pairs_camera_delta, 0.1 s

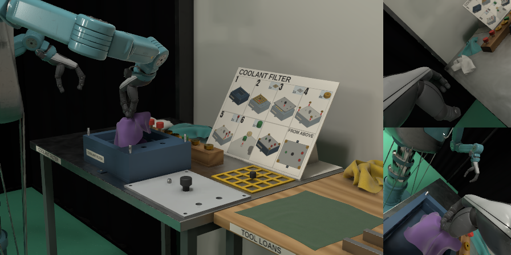R -185 -41 1645, 0 97 24, -61 -19 77, 0, tips 16 45 122, 21 54 125, 5 55 124. L -454 -150 2035, 8 96 28, -88 19 -43, 51, tips 15 -14 125, 21 -80 125, 4 -81 125. Base. Camera 511, 0 -97 -24

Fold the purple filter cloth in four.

R: position x=+0 y=-12 z=-3 thumb thumb_x=+1 thumb_y=+10 thumb_z=-4 index index_x=-1 index_y=-9 index_z=-4 middle middle_x=+0 middle_y=-4 middle_z=-2 | L: grip=+1 thumb thumb_x=+0 thumb_y=+0 thumb_z=+0 index index_x=+0 index_y=+0 index_z=+0 middle middle_x=+0 middle_y=+0 middle_z=+0 | base forward=+0 left=+0 turn_left=+0.0
